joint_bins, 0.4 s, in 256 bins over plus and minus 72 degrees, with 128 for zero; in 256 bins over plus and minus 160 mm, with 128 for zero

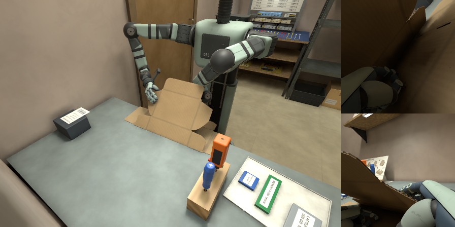R joints 107 51 -6 120 -68 -7 -53, 387 -168 909, 3 89 -45, 95 13 30, 81, tips 13 -11 103, 18 89 104, 4 90 105, -11 91 103. L joints 93 -15 41 112 75 66 41, 419 -12 789, 32 -9 -94, -92 21 -34, 0, tips 28 -66 80, 24 -94 102, 5 -33 54, -9 -32 50. Torso joints 723. Base. Camera 998 313 1391, -66 -45 -61, -55 83 -2

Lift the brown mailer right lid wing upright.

156 119 126 127 149 135 179 255 128 128 128 128 128 128 128 128 128 128 128 128 129 128 129 129 130 127 129 0 128 128 128 128 129 128 128 128 128 128 128 128 124 128 128 128
